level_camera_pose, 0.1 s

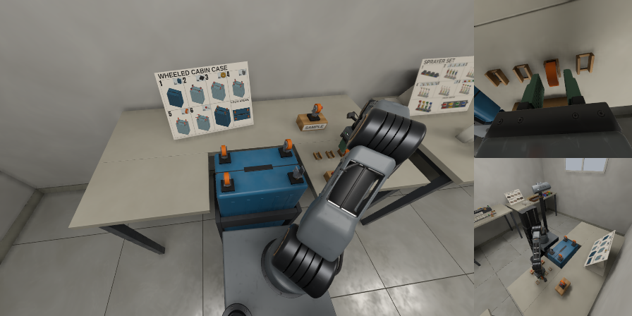R 489 559 498, 0 100 0, 99 0 12, 37. Base. Head -5 52. Camera 609, 0 79 62, 100 0 0
R622640375500600500599500512037 B500500500 E500500

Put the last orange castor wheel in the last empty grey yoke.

R622641374500600500599500512000
